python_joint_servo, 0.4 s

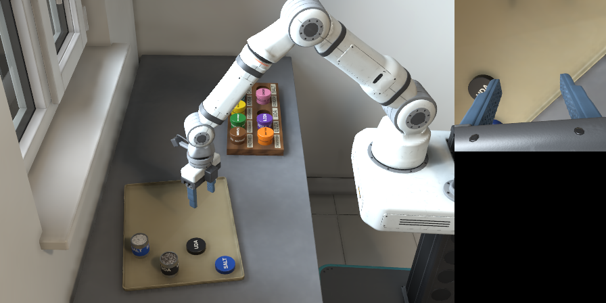R joints -13 43 101 -1 37 47, 594 125 106, -1 -1 -100, -55 -84 1, 66. Torso joints 530. Base. Camera 449 1318 1196, 5 -79 -62, -100 -7 0
arm.servo_j([-0.234, 0.755, 1.755, -0.017, 0.640, 0.827])
arm.gripper.move(0.066)
torso.move(0.530)
base.move(0.000, 0.000, 0.000)

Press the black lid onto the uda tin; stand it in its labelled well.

arm.servo_j([-0.376, 0.877, 1.623, -0.010, 0.644, 0.944])
